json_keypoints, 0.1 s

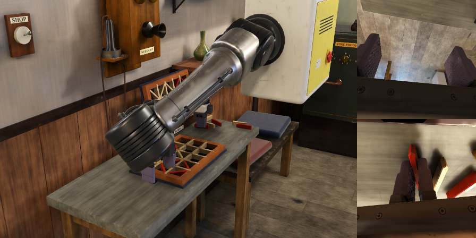R 472 -349 21, 0 0 -100, 23 -97 0, 9. L 260 300 139, 0 -1 -100, 1 -100 1, 94. Camera -315 1119 668, 49 -80 -35, -85 -53 -1
{"right": {"points": [472.2, -348.7, 141.4, 468.8, -334.9, 21.3, 475.5, -363.5, 21.4]}, "left": {"points": [260.8, 300.9, 258.9, 260.6, 242.8, 139.4, 259.8, 356.7, 138.3]}}

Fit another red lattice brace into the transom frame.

{"right": {"points": [472.2, -348.7, 141.4, 469.9, -339.5, 21.4, 474.5, -358.9, 21.4]}, "left": {"points": [260.7, 301.0, 258.9, 260.5, 242.9, 139.4, 259.8, 356.7, 138.3]}}
